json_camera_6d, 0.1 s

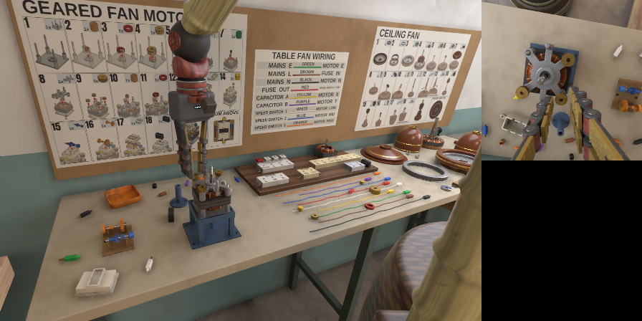R -113 14 645, -4 91 41, -81 21 -55, 25. Camera 459, 4 -91 -41
{"arm": {"position": [-0.113, 0.014, 0.645], "rotation": [0.591, 0.349, -0.727, -0.805, 0.213, -0.553], "gripper": 0.025}}

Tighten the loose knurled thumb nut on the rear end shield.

{"arm": {"position": [-0.113, 0.014, 0.645], "rotation": [0.908, 0.201, -0.368, -0.418, 0.355, -0.837], "gripper": 0.025}}
